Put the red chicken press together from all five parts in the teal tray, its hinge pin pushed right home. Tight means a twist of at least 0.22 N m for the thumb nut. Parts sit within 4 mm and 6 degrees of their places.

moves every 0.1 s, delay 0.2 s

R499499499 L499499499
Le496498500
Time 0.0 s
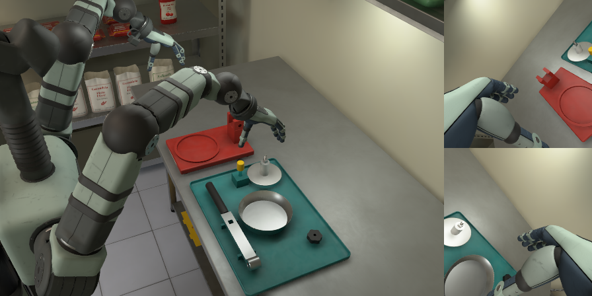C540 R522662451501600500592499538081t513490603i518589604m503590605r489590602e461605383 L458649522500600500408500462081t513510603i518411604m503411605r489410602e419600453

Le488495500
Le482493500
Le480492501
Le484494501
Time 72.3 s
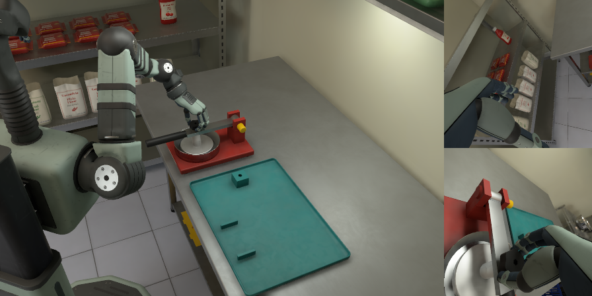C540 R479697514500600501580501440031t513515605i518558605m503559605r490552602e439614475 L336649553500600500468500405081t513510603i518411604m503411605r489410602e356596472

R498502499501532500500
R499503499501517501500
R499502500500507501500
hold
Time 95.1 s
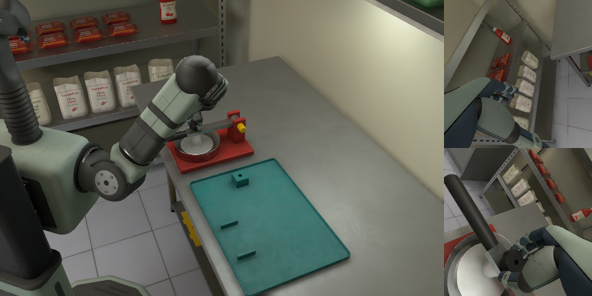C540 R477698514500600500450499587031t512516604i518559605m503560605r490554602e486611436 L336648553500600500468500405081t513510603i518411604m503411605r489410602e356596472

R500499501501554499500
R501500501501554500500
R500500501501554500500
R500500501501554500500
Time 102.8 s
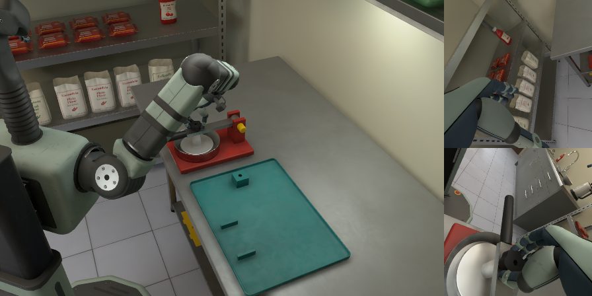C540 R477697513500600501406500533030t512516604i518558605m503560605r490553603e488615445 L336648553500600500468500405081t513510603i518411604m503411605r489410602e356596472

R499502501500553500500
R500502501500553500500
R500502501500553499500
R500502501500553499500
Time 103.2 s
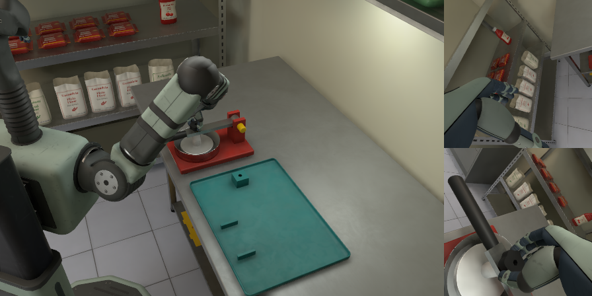C540 R477697514500600500446500584030t512516604i518558605m503560605r490553603e486611436 L336648553500600500468500405081t513510603i518411604m503411605r489410602e356596472

R500502501501553499500
R500502501501553500500
R500502501501552500500
R501502500500551500500t505532489m500488496
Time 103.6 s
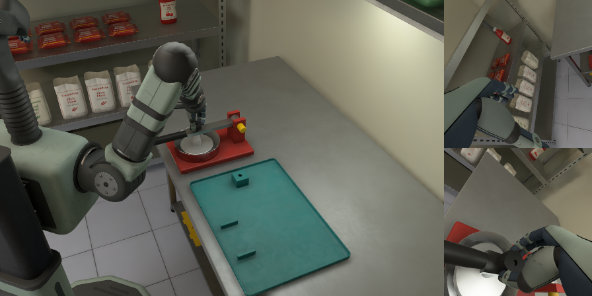C540 R477697514500600500529500596030t512516604i518558605m503560605r490553603e468601441 L336648553500600500468500405081t513510603i518411604m503411605r489410602e356596472

R500502500500543499500
R500502500500531499500r500497499
R500502499501517500500
hold
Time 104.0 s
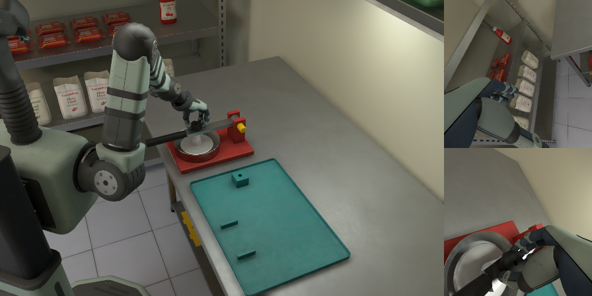C540 R478698515500600500581500558030t511516604i518558605m503560605r490553603e450600453 L336649554500600500468500405081t513510603i518411604m503411605r489410602e356596472

hold
Rt505532489r500500499
R499502499499502500500
R500502499499508500500i499481494r500499499
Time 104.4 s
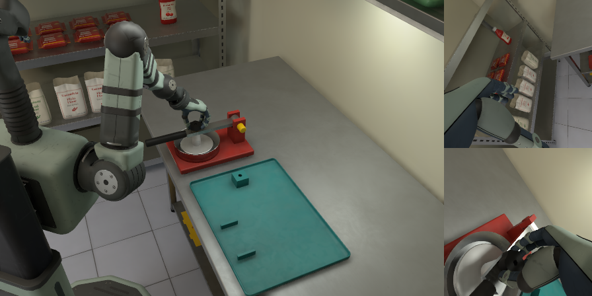C540 R478698515500600501587500550030t512516604i518558605m503560605r489552602e448600454 L336648553500600500468500405081t513510603i518411604m503411605r489410602e356596472

R500502499500517500500r501497499
R500502499500530500500
R500502499500542500500
R501502498500548500500
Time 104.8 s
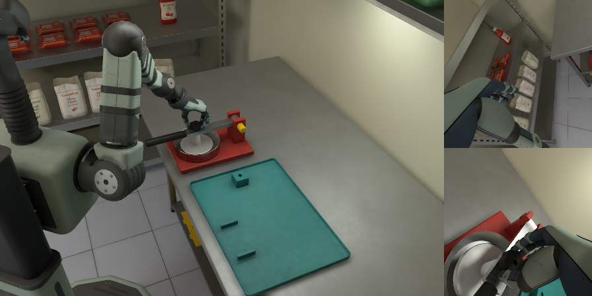C540 R478698515500600501594500534030t513516604i518558605m503560605r490552601e444602459 L336648553500600500468500405081t513510603i518411604m503411605r489410602e356596472

R500502498500548500500r500499500
R500502497500548501500
R500502497500547501500
R500502497500539500500
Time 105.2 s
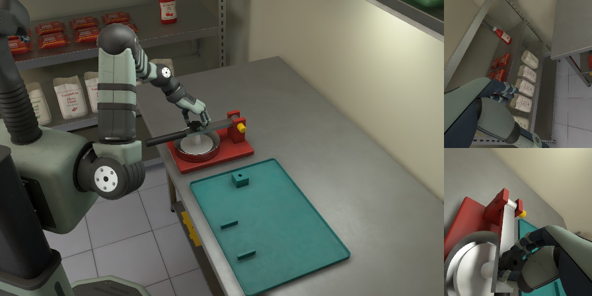C540 R479697515500600501595500469030t512516604i518558605m503560605r490552602e440610470 L336649554500600500468500405081t513510603i518411604m503411605r489410602e356596472

R499502497499529500500
R499502497499517500500t511532489r500497499
hold
Rt514532489
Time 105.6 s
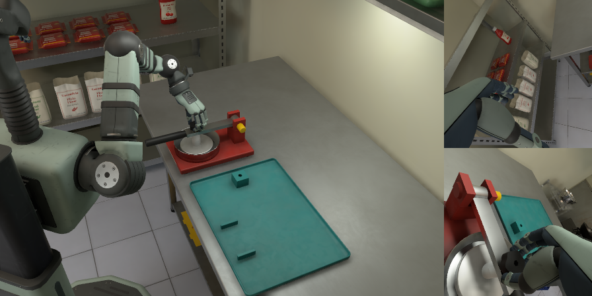C540 R479697515500600501571501430030t507516604i519557605m503561605r490553602e440616477 L336649554500600500468500405081t513510603i518411604m503411605r489410602e356596472

R498502497500501501500
Rt515532489
R499502497
Rt511525494i498486496m501490497r500498500
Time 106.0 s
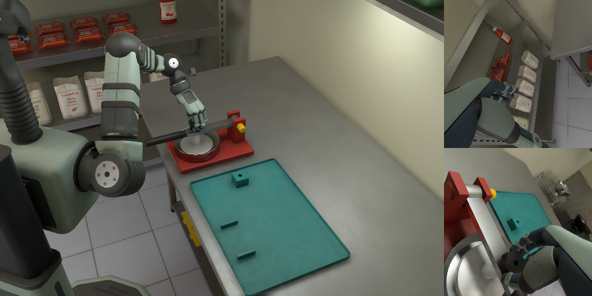C540 R479697514500600501568500426030t507516604i519557605m503561605r489552602e440617478 L336649553500600500468500405081t513510603i518411604m503411605r489410602e356596472

R499501498t504509499i499495499m500497499r500499500
Rt499500500i500501500m500501500r500501500
R499500498
R499499498t501500500i500501500m500501500r500502500
R499495498t501500500i500501500m500501500r500502500
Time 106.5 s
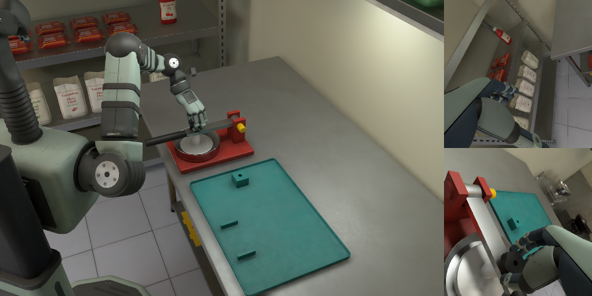C540 R479697514500600501567501426033t507514604i520559605m503562605r489553602e441617478 L336649553500600500468500405081t513510603i518411604m503411605r489410602e356596472

R499490498t501498500i500502500m500503500r500504500
R499484497500498500500t502494500i499506500m500506500r500509500
R498479496500495500500t504493500i499510500m500509500r500510500
R495475494500491500500t504493500i498511500m500510500r500512501
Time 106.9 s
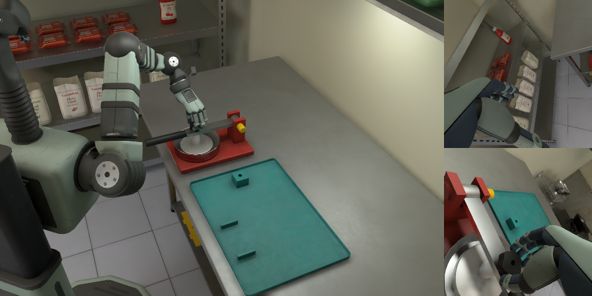C540 R479695514500600501567501426038t508513604i520562606m503564606r489556602e439615476 L336649553500600500468500405081t513510603i518411604m503411605r489410602e356596472

R492472492500488500500r500512500
R491472491500485500500m500502500
R490471490500483500500e495482475
R491473490500483500500t501500500e501484475
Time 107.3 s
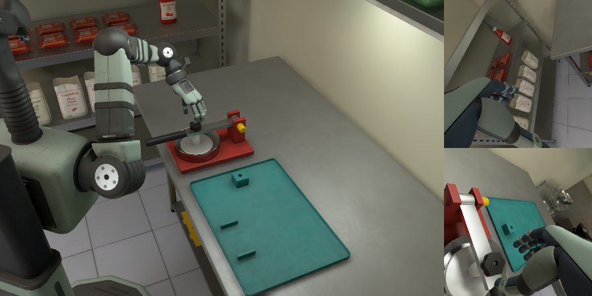C540 R477686512500600501575501434055t512506604i518572606m503574606r489569603e435610471 L336649553500600500468500405081t513510603i518411604m503411605r489410602e356596472

R492476490500485500500e502486477
R494481492500489500500e499490482
R496486495500492500500
R498493497
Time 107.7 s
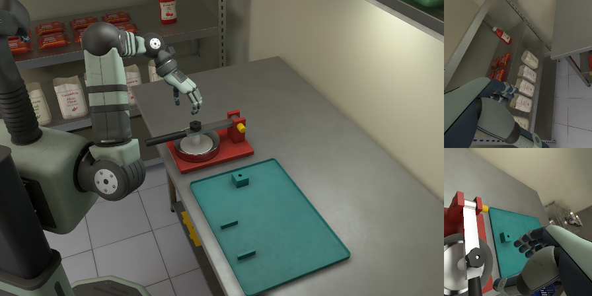C540 R473675508500600501589501454056t513505604i518573606m503574606r489574602e434603459 L336649553500600500468500405081t513510603i518411604m503411605r489410602e356596472

hold
R500500499500500500500
hold
hold
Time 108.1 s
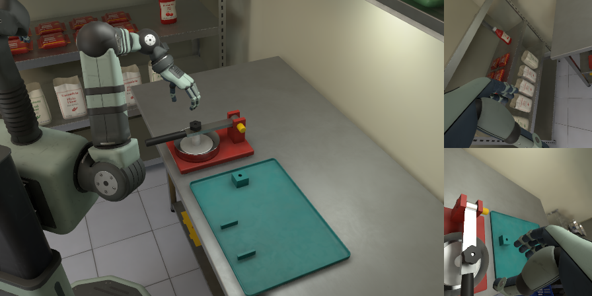C540 R472671507500600501592500461056t513505604i518573606m503574606r489574602e433601456 L336649553500600500468500405081t513510603i518411604m503411605r489410602e356596472

hold
hold
hold
hold
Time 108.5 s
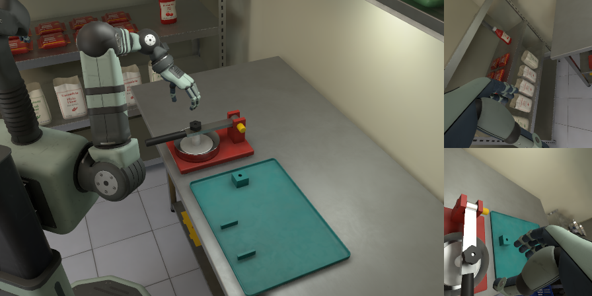C540 R472671507500600501592500461056t513505604i518573606m503574606r489574602e433601456 L336649553500600500468500405081t513510603i518411604m503411605r489410602e356596472

hold
hold
hold
hold
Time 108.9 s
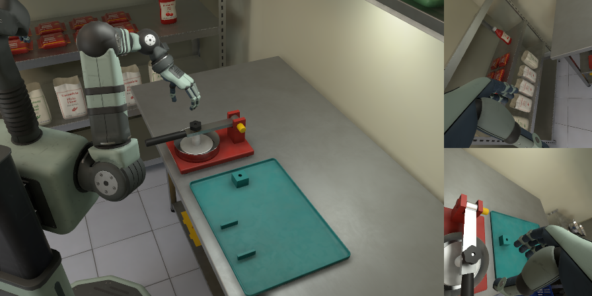C540 R472671507500600501592500461056t513505604i518573606m503574606r489574602e433601456 L336649553500600500468500405081t513510603i518411604m503411605r489410602e356596472

done
